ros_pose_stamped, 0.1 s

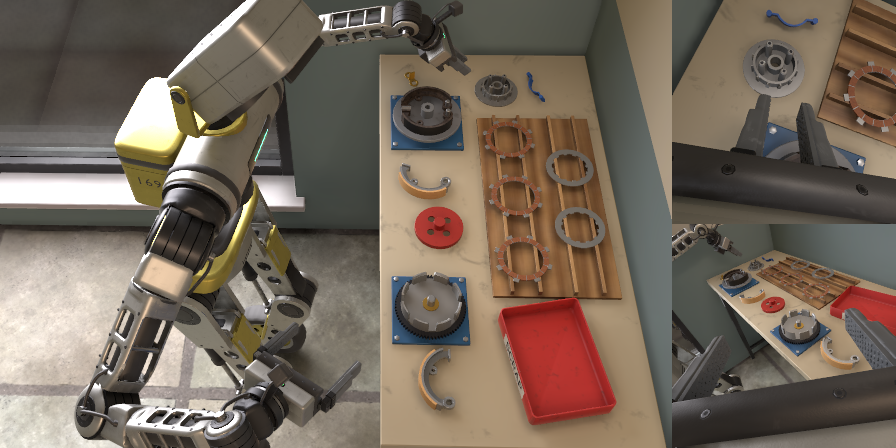R 305 -312 311, 37 89 -28, 93 -36 7, 110. L 398 552 121, 62 26 -74, 38 -92 0, 27. Base. Camera 483 -820 1435, -16 54 -82, 97 25 -2
right_pose: {position: {x: 0.3045, y: -0.3117, z: 0.3115}, orientation: {x: -0.648, y: -0.467, z: -0.511, w: 0.317}}
right_gripper: {position: 0.1100}
left_pose: {position: {x: 0.3983, y: 0.5522, z: 0.1211}, orientation: {x: -0.915, y: -0.182, z: -0.352, w: 0.072}}
left_gripper: {position: 0.0266}
base: {forward: 0.0000, left: 0.0000, turn_left: 0.000}

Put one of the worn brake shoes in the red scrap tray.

right_pose: {position: {x: 0.3045, y: -0.3117, z: 0.3114}, orientation: {x: -0.648, y: -0.467, z: -0.511, w: 0.317}}
left_pose: {position: {x: 0.3530, y: 0.5340, z: 0.1143}, orientation: {x: -0.922, y: -0.171, z: -0.341, w: 0.064}}
